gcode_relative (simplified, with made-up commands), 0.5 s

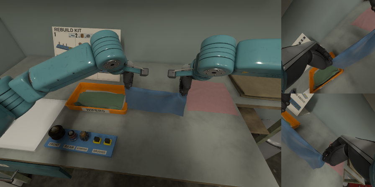R 535 -104 202, 0 0 -100, 100 0 0, 0, tips 15 34 123, 22 46 124, 4 51 124. L 536 103 200, 0 0 -100, -100 -1 0, 1, tips 15 -43 123, 21 -55 125, 5 -63 124. Base. Head 7 45. Camera 159 9 540, 71 9 -70, 12 -99 0

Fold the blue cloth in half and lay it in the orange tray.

T2 G91 G1 X0.0 Y0.0 Z0.0 A0.0 B0.0 C0.0 S0.0
M100 (base) 15.6 149.7 -0.1
